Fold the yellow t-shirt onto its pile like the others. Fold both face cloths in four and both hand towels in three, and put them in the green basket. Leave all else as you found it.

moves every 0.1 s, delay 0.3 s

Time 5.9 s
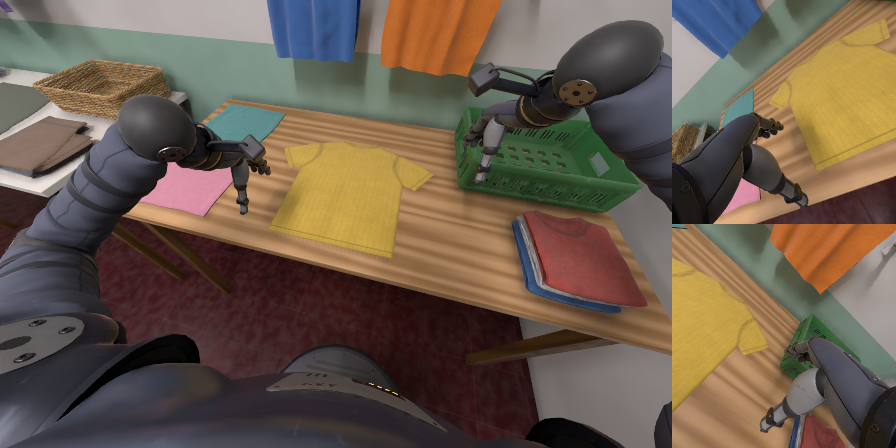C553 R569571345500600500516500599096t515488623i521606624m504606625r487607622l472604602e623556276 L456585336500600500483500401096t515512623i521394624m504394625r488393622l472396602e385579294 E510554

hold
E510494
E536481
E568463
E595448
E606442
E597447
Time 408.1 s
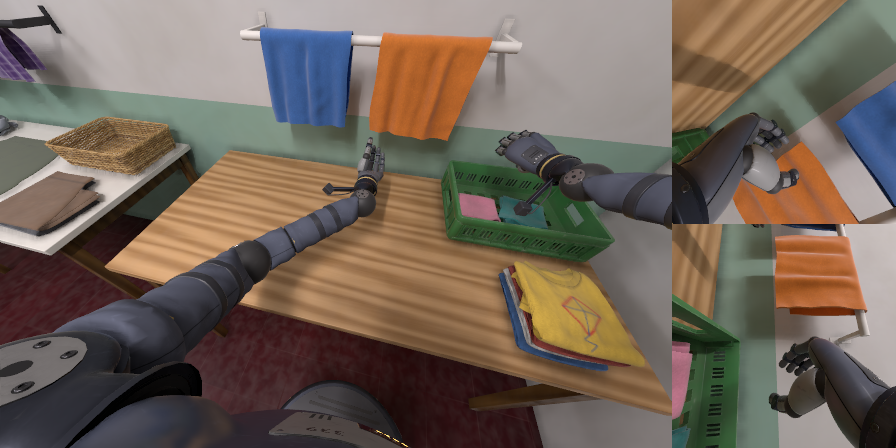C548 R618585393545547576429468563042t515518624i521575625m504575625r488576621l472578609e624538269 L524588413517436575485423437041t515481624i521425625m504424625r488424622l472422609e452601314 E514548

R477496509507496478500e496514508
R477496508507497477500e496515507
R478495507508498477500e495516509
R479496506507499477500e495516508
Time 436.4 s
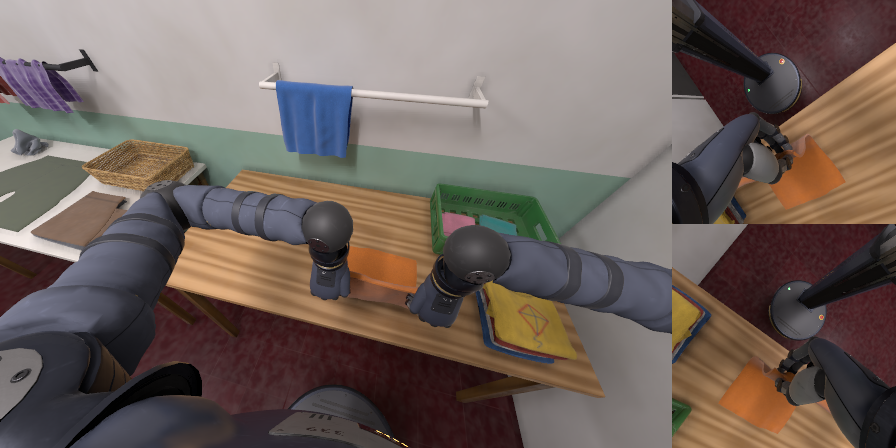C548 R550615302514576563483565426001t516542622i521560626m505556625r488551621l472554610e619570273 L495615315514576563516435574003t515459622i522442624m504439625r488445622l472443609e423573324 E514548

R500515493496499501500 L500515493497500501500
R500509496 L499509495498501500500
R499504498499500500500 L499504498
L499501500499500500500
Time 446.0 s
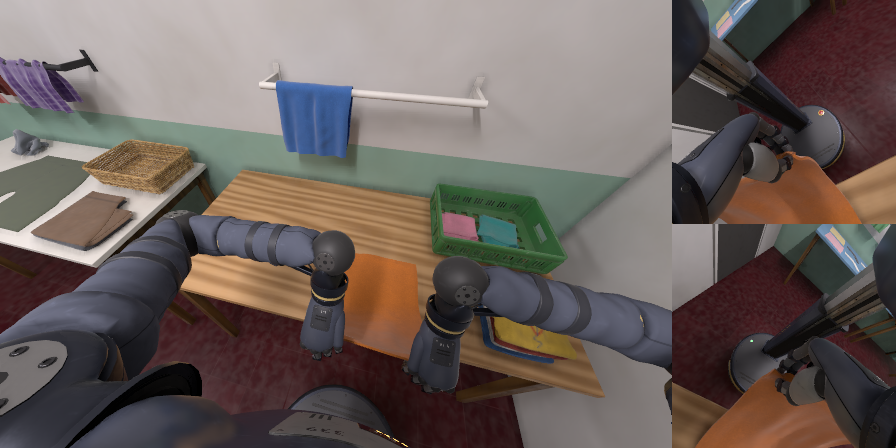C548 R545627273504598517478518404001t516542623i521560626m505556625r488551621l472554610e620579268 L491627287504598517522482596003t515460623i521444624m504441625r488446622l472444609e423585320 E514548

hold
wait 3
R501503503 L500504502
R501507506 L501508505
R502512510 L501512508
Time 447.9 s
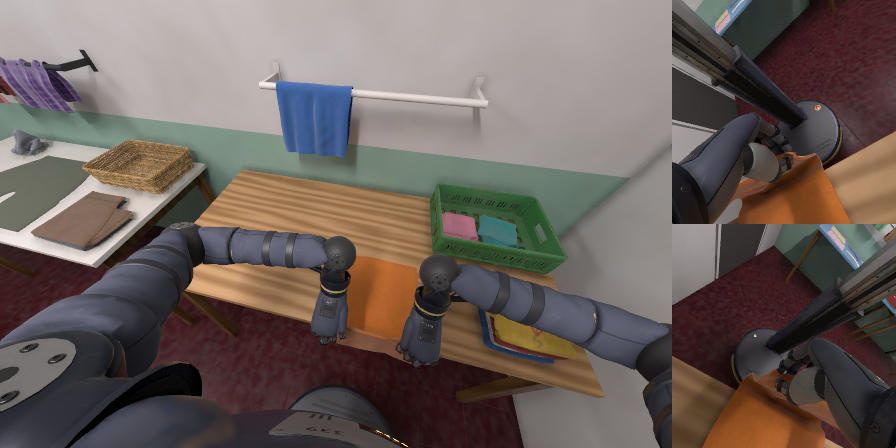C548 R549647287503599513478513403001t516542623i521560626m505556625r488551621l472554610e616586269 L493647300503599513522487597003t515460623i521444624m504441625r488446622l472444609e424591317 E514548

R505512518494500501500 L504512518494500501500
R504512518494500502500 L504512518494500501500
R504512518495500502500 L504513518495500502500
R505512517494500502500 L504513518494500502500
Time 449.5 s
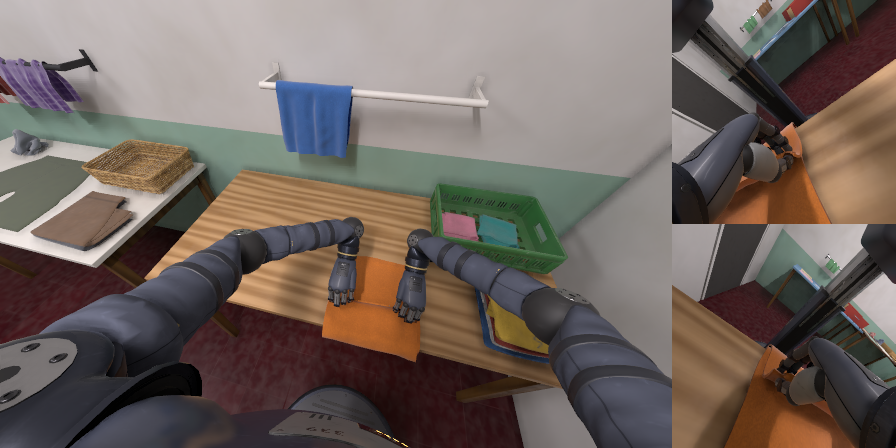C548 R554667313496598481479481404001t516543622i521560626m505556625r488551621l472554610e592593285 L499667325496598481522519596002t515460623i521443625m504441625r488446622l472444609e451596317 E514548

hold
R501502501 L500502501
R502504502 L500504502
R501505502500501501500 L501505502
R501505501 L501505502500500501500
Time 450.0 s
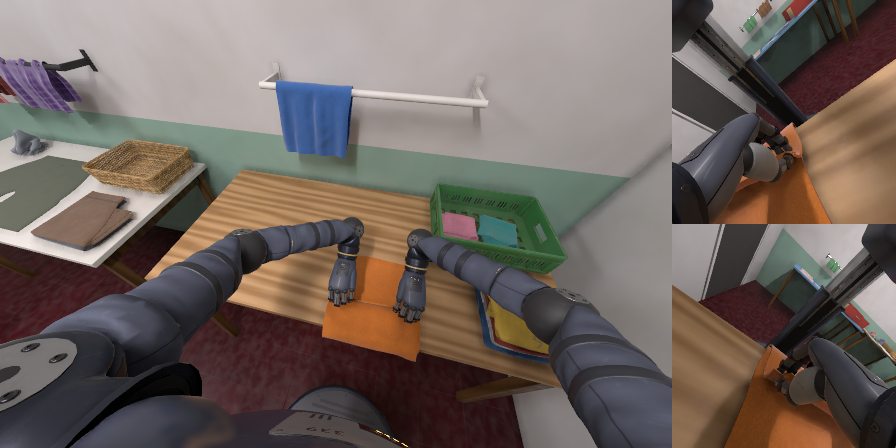C548 R554667313496598482479481404001t516543622i521560626m505556625r488551621l472554610e591593285 L499667325496598482522519596002t515460623i521443625m504441625r488446622l472444609e451596317 E514548

Rt500503499i499494497m500500499r499505501l500504500 Lt501497498i500502499m500501499r499497500l500497500
R501500500t500491501i500502499m499507500r500509500l500508500 Lt501507500i500494500m500495500r500492500l499491500
Rt500484502i500508499m499511500r500513500l501515500 Lt500514502i500489501m500492501r500487500l500490500
Rt500484502i500509500m500510500 Lt500515502i500488501m500492501r500489500l500492500
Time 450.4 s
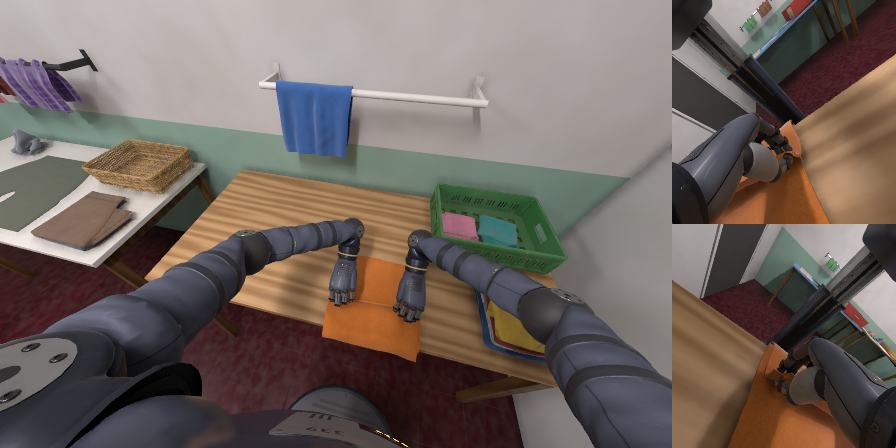C548 R555669313495598482478481404001t516543622i521560626m505557625r488551621l472554610e590594285 L499670326495598482522519596002t515460623i521443625m504441625r488446622l472444609e453596317 E514548

Rr500510501 Lt500509501i500493500r500492500l501493500
Rt500496500i500502500l500503499 Li500498500
hold
hold
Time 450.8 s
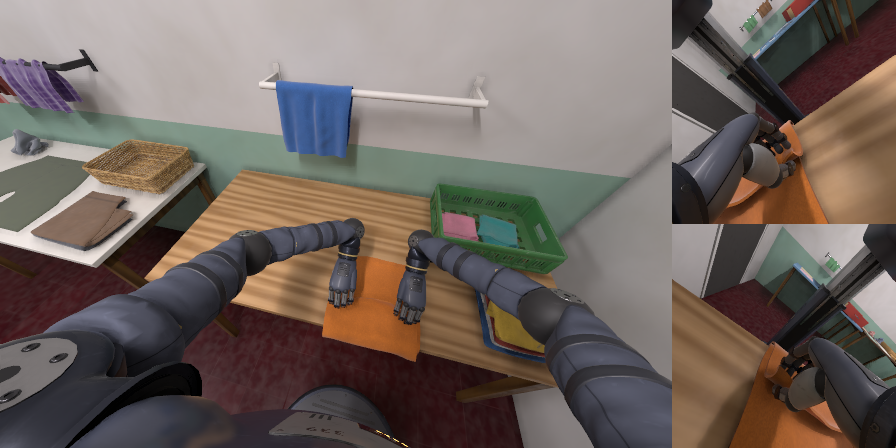C548 R555669313495598482478481404025t515527624i521568625m504567625r488564621l473569610e591594285 L499670326495598482522519596026t515473624i521432625m504432626r488433622l472433610e453596317 E514548

Rl500501500
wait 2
R501500506501500499500 L501499506
R502499513502501499500 L503498513502499499500
R503497519502502499500 L505497519503498498500
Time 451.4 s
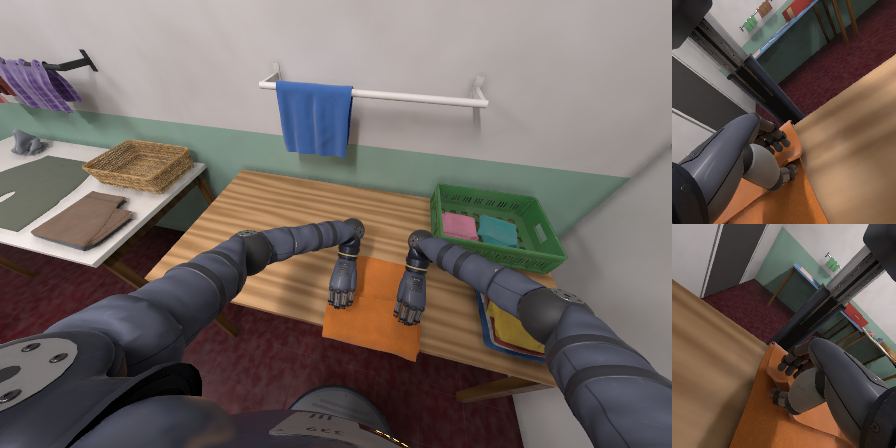C548 R555669313495598482478481404028t515525624i521568625m504569625r488569622l472571609e590594285 L499669326495598482522519596028t515475624i521431625m504431626r488431622l473430609e453596317 E514548

R504495523503503499500 L505496521503496499500
R504494521504507499500 L505494519503492499500e506490505
R504494516503512498500 L504493516503488500500
R503492512502515498500 L503492513503485500500
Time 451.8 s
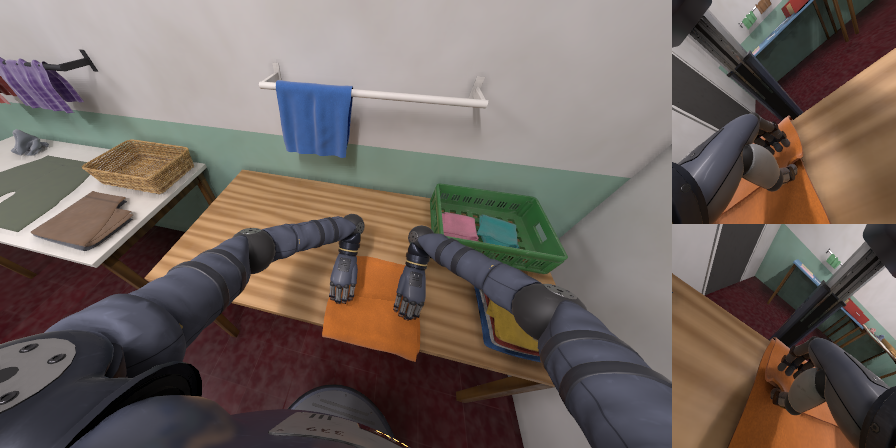C548 R556669320496599484475484404028t515525624i521568625m504569625r488569622l472571609e586592288 L501669333497599484520516597028t515475624i521431625m504431626r488431622l473430609e457594318 E514548

R502491511503516499500 L503491511503484500500
R502491510503516499500 L502491510503484500500
R502492509502516499500 L502492509503484500500
R503493509502516499500e512495497 L502494509502484500500
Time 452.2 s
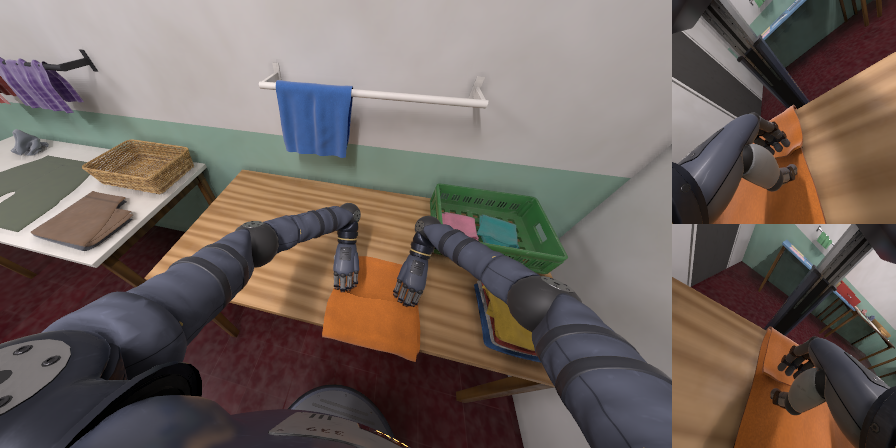C548 R557666327496599489458488410028t515525624i521568625m504569625r488569622l472571609e588591288 L502666340500599488500512599028t515475624i521431625m504431626r488431622l473430609e455591320 E514548

R502495510502516499500 L503495510502484500500
R502496511501516499500 L503496510502484500500
R502497510501516499500 L503496510501484500500
R502497510501516499500 L502497510501484500500
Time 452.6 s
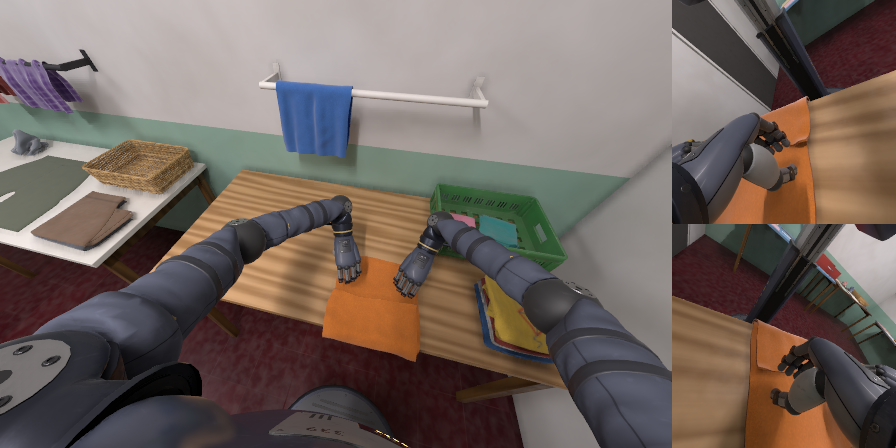C548 R558662332496600494437492423028t515525624i521568625m504569625r488569622l472571609e593589287 L503662344502600492476508597028t515475624i521431625m504431626r488431622l473430609e449591320 E514548

R502497510500516500500 L503497510501484500500
R502497510500516500500 L503497510501484500500
R502498510501516499500 L503498510501484500500
R502498510501516499500 L504498510501484500500e490499501
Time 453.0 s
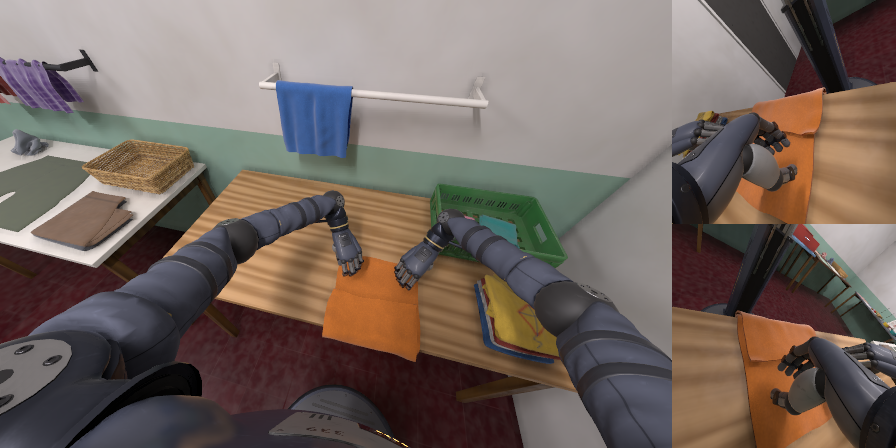C548 R559661337496600496419494441028t515525624i521568625m504569625r488569622l472571609e595589285 L505661349503600495453506588028t515475624i521431625m504431626r488431622l473430609e445591320 E514548

R502498510501516500500 L503498510501484500500
R502498511501516500500 L503498510501484500500
R502499511501516499500e507498496 L503499510500484501500
R502500511500516499500e506498497 L504500511500484500500
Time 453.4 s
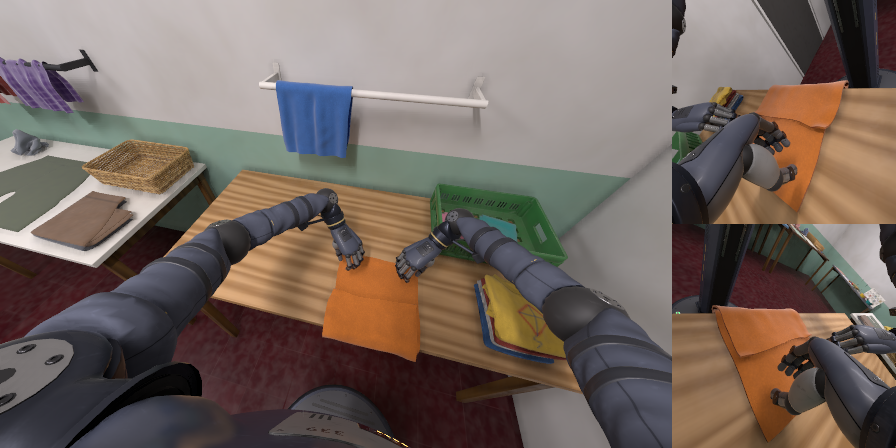C548 R560660341496600497407495463028t515525624i521568625m504569625r488569622l472571609e599590283 L506660354503600497432505573028t515475624i521431625m504431626r488431622l473430609e440591320 E514548

R503501511500516500500e505501496 L504502511501484500500
R502504512500516500500e502503496 L504504511501484500500
R502506512501516500500e502503497 L504506512500484500500
R502508512501516500500 L504508512500484500500
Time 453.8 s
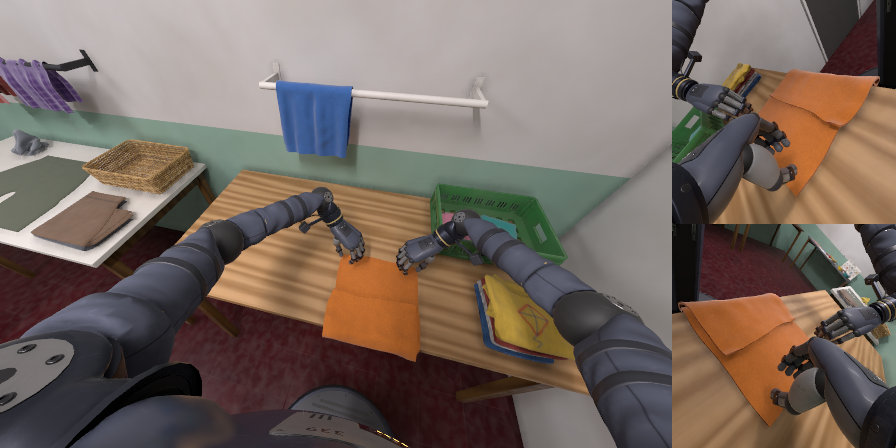C548 R561660347497600499401496487028t515525624i521568625m504569625r488569622l472571609e601589281 L508660359503600498416504554028t515475624i521431625m504431626r488431622l473430609e438592319 E514548

R503509512500515500500 L504508511501485500500
R502508510500512500500 L503507509501488500500
R500505506501508500500 L501505506500492499500
R500502503501504500500 L501503503500496499500
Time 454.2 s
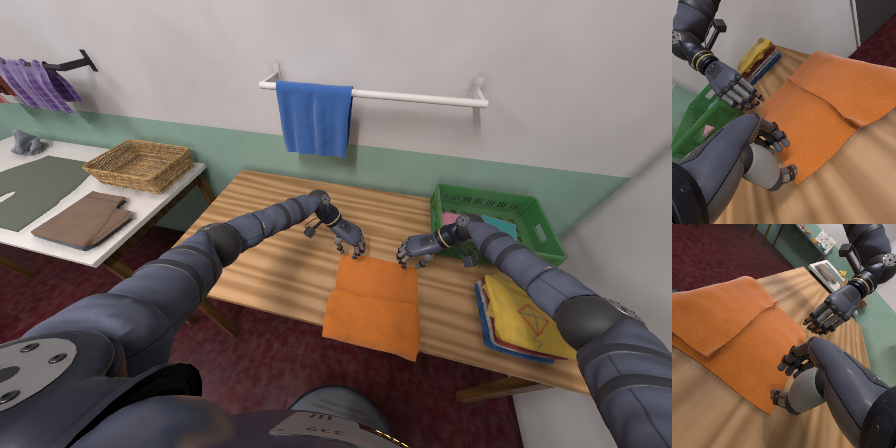C548 R562663352496600500401496512028t515525624i521568625m504569625r488569622l472571609e601591280 L510663364503600499405503532028t515475624i521431625m504431626r488431622l473430609e437594318 E514548

hold
hold
hold
R500502500 L500502500
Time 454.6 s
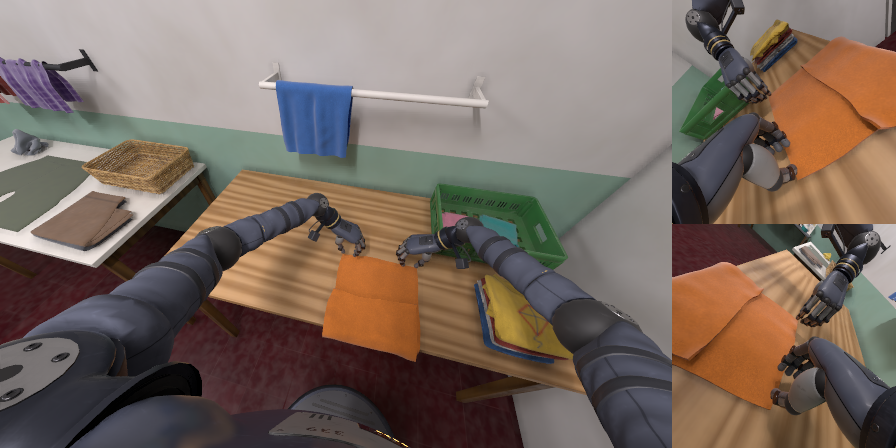C548 R562665354496600500403496522028t515525624i521568625m504569625r488569622l472571609e601592279 L510665366504600499403504522028t515475624i521431625m504431626r488431622l473430609e437595318 E514548

R501505500 L500505500
R502508501 L501508500500500501500
R503510502 L502510501
R503511502 L502511501
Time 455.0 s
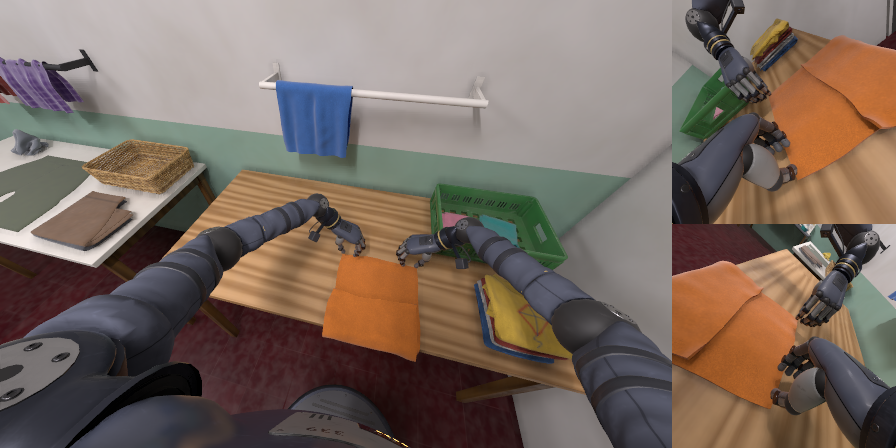C548 R562666355496600501403496522028t515525624i521568625m504569625r488569622l472571609e600592280 L510666366504600500403504522028t515475624i521431625m504431626r488431622l473430609e438595318 E514548

R502511502500500499500 L501510501
R502508501 L501508500
R501504501 L501505500
R500502500
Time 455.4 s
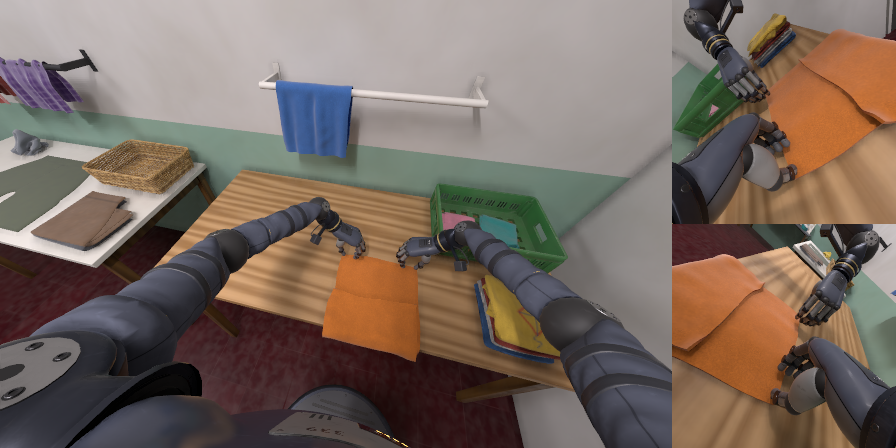C548 R564670355497600501403496522028t515525624i521568625m504569625r488569622l472571609e596594281 L511670367503600499403503522028t515475624i521431625m504431626r488431622l473430609e442596317 E514548

hold
L500500500
hold
hold
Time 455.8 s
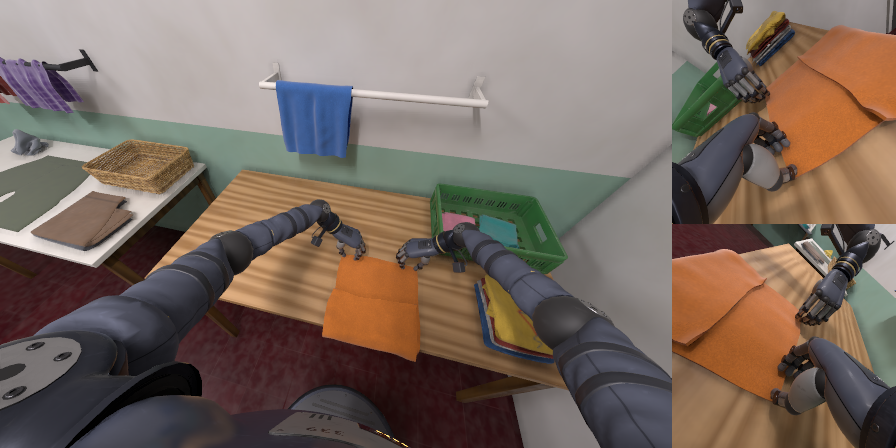C548 R564672356497600501402497522028t515525624i521568625m504569625r488569622l472571609e595594282 L511672367503600500403503522028t515475624i521431625m504431626r488431622l473430609e443597317 E514548

R500502500 L500503500
R500505500 L500505500
R500505500 L500505500
R500504500 L500504500
R500504500
Rt500503500i500497500m500497500r500497500l500497500 L500503500t500497500i500503500m500503500r500503500l500502500
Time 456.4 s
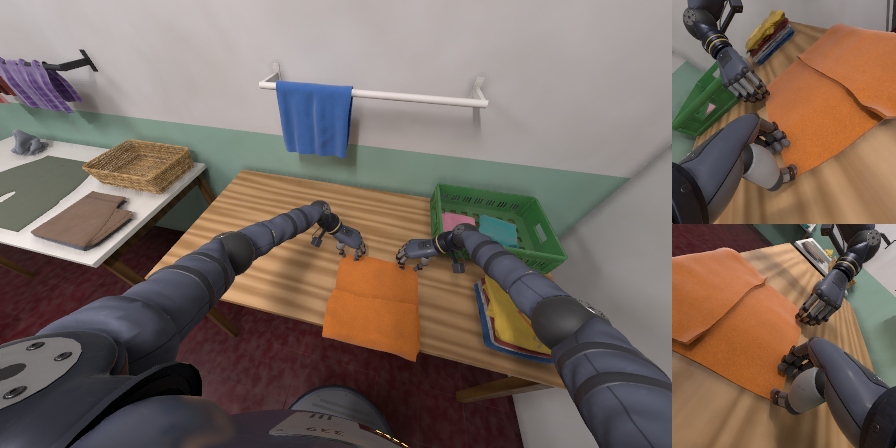C548 R564673356497600501403497522028t515525624i521568625m504569625r488569622l472571609e594595282 L511673367503600500403503522028t515475624i521432625m504431625r488431622l473430609e444597317 E514548

R499504501t500505499i500498500m500499500r500495500l500495500 L501503500t500494499m500502499r500506500l500505500
R498503501t501511498i500495499m500498500r500495500 L502503499t501488498i500505499m500503499l500505500
R497503500t501516496i499493498m500497499r500496500l500496500 Lt501484496i500507498m501504499r500504500l500504500
R498503500 L501503500r500503500l500503500
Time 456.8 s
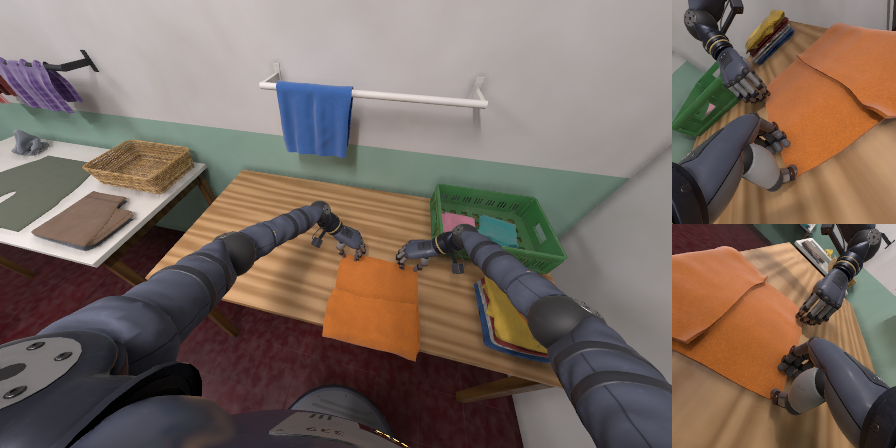C548 R564673356497600501403497522027t515526624i521567625m504567625r488568622l472569609e594595283 L512673367503600500403503522026t515474624i521433625m504433625r488432622l472431610e445597317 E514548

R498503500t500509498i500494499m500497500r500498500l500498500 L501503500i500506499m500503500
Rm500498500r500498500l500498500 L501503500t501496499m500503500r500502500l500502500
R499503501t500504499i500495499m500498500r500498500l500498500 L501503500i500504499r500502500l500502500
R498503501t500505499i500494499m500498500r500497500l500497500 L501503500t500497500i500504499m500502500r500503500l500503500
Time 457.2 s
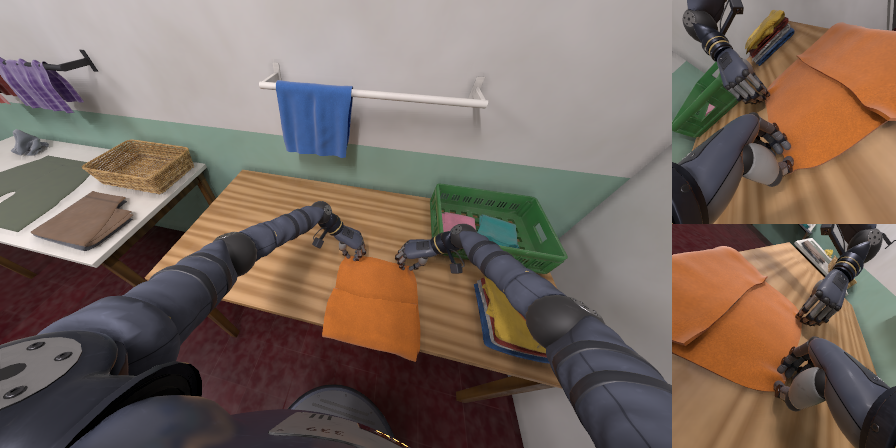C548 R563673356497600501402497522009t516539621i520563624m504564624r488563622l472564609e593595283 L513673367504600500403504522007t516459621i521438624m504437624r488438622l472436610e446597317 E514548

R498503501m500498500 L501504500i500504499
R498503500t500506498m500498500r500498500 L501503500m500501500r500502499l500502500
R498504500t500507498i500494499m500498500r500498500l500498500 L500503500t500498499i500503499m500501500r500502499l500502500
R499504500m500498500 L499504500t500497499i500503500r500502500
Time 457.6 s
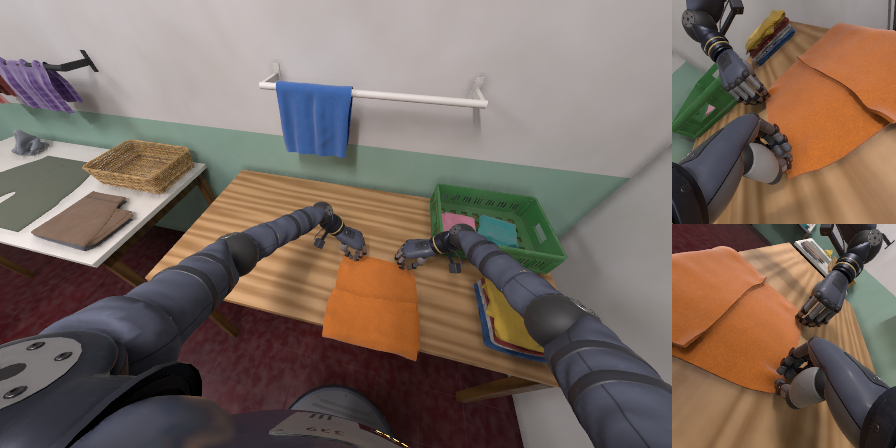C548 R562673357497600501403497522006t516540622i521560624m504561624r488560622l472562609e592595283 L514673367504600500403504522000t516456620i521442623m504441623r488441622l472439610e447598317 E514548

Lm500501501
Rt500508497i499494498m500498499r500498500l501498500 Ll500501500
Rt500509497 Lt500497499i500503499r500501500l500502500
Rm500498500 Lm500501500r500502500
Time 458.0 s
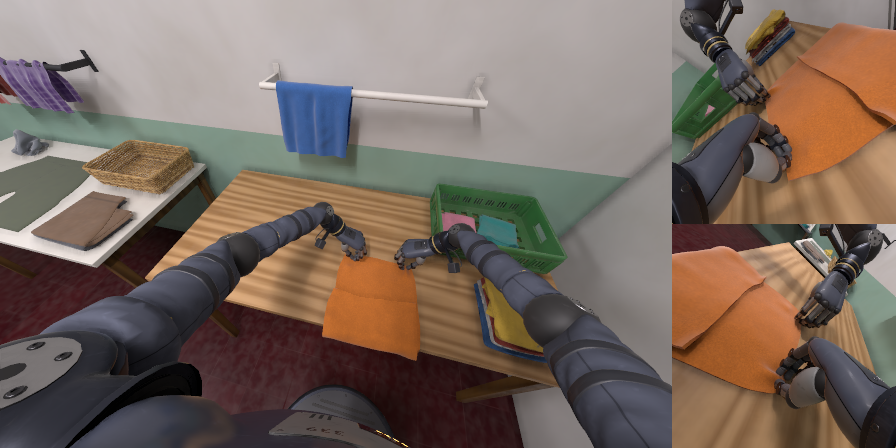C548 R562673357497600501403497522004t516540622i521559625m504559624r488557622l472559609e592595283 L514673367504600500403504522000t516455620i521444624m504443624r488444622l472441610e447598317 E514548

Li500504499
L500501501500500500500t501496499
Ri500493498 L499501501m500501500
Rr500499500 L498501500499500500500t501497499l500501500
L498500500t500500501i499502500r500501500
Rl500499500 L498498501499500500500t500501501m500500501
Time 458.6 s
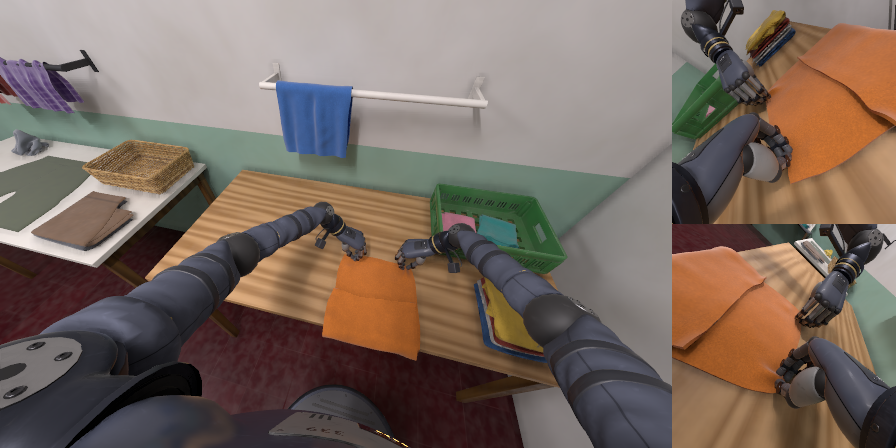C548 R562673357497600501403497522003t516540622i521559624m504557624r488556622l473558609e593595283 L514673367504600500403504522000t516454621i521445624m504444623r488446622l472443610e447598317 E514548

L498497501499500499500t500504502i499500500m500498501r500498500l500498500
L497497502t500509502i500496500m500495501r500494500l500494500
L496499502499500498500t500516502i501490501m500490501r500492499l501492500
Rt501509497 L495499502t500510502i501494501m500495501r500493500l500493500
